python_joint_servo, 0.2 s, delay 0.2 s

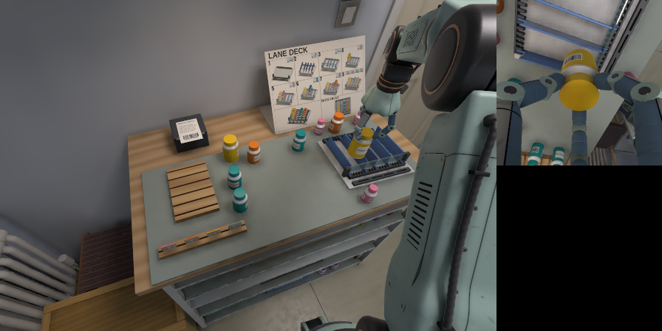R joints 36 29 80 5 64 156, 450 -325 1029, 0 0 -100, -97 24 0, 38, tips 0 -26 146, 22 13 146, -25 15 146. Torso joints 272. Base. Head -19 50. Camera 46 185 1518, 61 -21 -76, -32 -95 0
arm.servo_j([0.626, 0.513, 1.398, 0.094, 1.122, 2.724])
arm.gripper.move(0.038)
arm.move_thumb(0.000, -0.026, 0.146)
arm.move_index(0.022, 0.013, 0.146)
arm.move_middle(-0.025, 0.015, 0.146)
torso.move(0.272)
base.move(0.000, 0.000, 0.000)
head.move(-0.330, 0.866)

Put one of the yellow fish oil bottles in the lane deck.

arm.servo_j([0.629, 0.517, 1.405, 0.096, 1.111, 2.720])
arm.gripper.move(0.023)
arm.move_thumb(0.000, -0.015, 0.142)
arm.move_index(0.007, 0.004, 0.140)
arm.move_middle(-0.009, 0.008, 0.140)
